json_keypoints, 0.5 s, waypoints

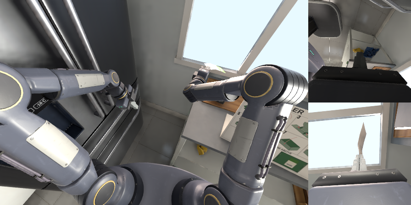R 670 -205 265, 91 -42 0, 0 0 -100, 0. L 416 163 174, 16 -34 -93, 98 -1 17, 0. Base. Head 8 52. Camera 48 11 704, 61 9 -79, 14 -99 0
{"right": {"points": [561.0, -154.8, 265.6, 670.0, -205.1, 275.4, 669.9, -205.2, 255.4]}, "left": {"points": [397.0, 204.1, 285.3, 426.1, 163.0, 176.0, 406.4, 163.1, 172.5]}, "base": [0.0, 0.0, 0.000], "head": [0.141, 0.906]}

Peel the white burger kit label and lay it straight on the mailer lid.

{"right": {"points": [512.0, -149.9, 351.8, 631.9, -155.1, 361.4, 631.8, -155.3, 341.3]}, "left": {"points": [396.8, 205.0, 285.2, 426.3, 163.8, 175.9, 406.2, 163.9, 172.4]}, "head": [0.140, 0.905]}
